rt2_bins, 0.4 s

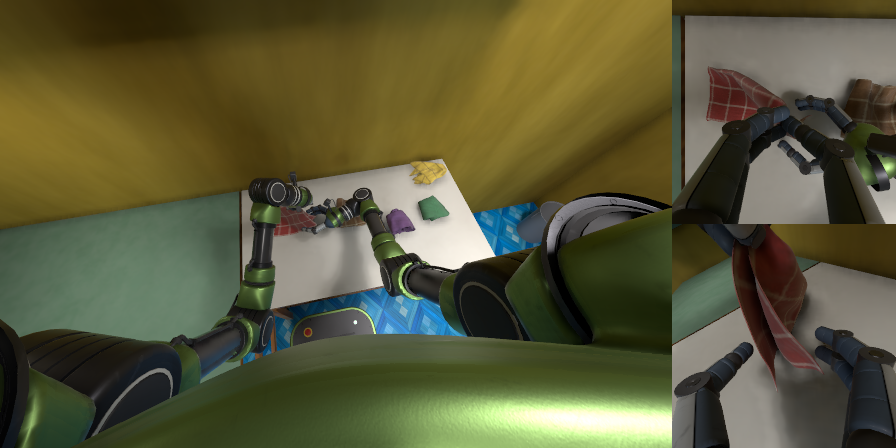R 526 17 62, 25 88 -40, 90 -37 -24, 68, tips 0 -43 145, 12 42 147, -12 42 147. L 541 37 163, 38 5 -93, -3 -100 -7, 0, tips 0 6 145, 12 -2 148, -12 -3 147. Base. Head -11 63. Camera 96 -12 853, 44 -9 -89, -19 -98 0

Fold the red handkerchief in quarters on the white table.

0 124 124 128 128 130 128 150 128 132 128 128 125 128 128 125 128 128 128 128 128 128 128 255 128 128 128 128 128 128 128 128 128 128 128 128 128 128
